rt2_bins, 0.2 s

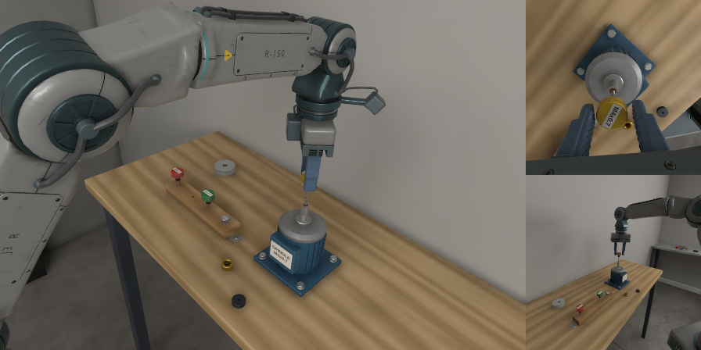R 286 -498 1073, 1 -2 -100, -99 15 -1, 38. Base. Camera -243 -315 1437, 82 -16 -55, -15 -99 5

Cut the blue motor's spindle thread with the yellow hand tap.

0 128 128 128 127 130 210 255 128 128 128
